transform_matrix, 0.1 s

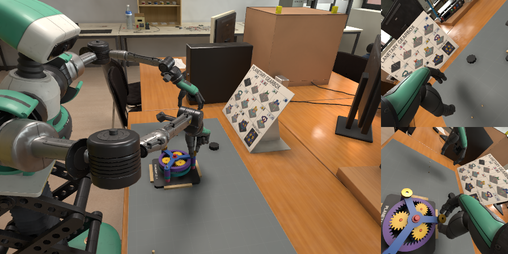R 558 1 828, 0 -1 -100, 44 90 -1, 23, tips 14 27 124, 24 65 125, 5 65 125, -10 42 58, -22 40 53. L 596 297 861, 0 0 -100, -96 28 0, 67, tips 15 -6 124, 24 -88 125, 6 -87 125, -10 -40 66, -21 -39 60. Base. Camera 401 -784 1377, 16 86 -49, 98 -17 2
right matrix: -0.899 0.438 -0.003 0.558 0.438 0.899 -0.006 0.001 0.000 -0.007 -1.000 0.828; gripper: 0.023; thumb: 0.014 0.027 0.124; index: 0.024 0.065 0.125; middle: 0.005 0.065 0.125; ring: -0.010 0.042 0.058; little: -0.022 0.040 0.053
left matrix: -0.279 -0.960 0.004 0.596 -0.960 0.279 -0.001 0.297 0.000 -0.004 -1.000 0.861; gripper: 0.067; thumb: 0.015 -0.006 0.124; index: 0.024 -0.088 0.125; middle: 0.006 -0.087 0.125; ring: -0.010 -0.040 0.066; little: -0.021 -0.039 0.060
base: 0.000 0.000 0.000

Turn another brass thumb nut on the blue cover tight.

right matrix: -0.998 0.060 -0.001 0.558 0.060 0.998 -0.007 0.001 0.000 -0.007 -1.000 0.828; index: 0.024 0.066 0.125; middle: 0.006 0.066 0.125; ring: -0.010 0.042 0.061; little: -0.022 0.040 0.055
left matrix: -0.279 -0.960 0.003 0.596 -0.960 0.279 -0.001 0.297 0.000 -0.004 -1.000 0.861; gripper: 0.066; index: 0.024 -0.087 0.125
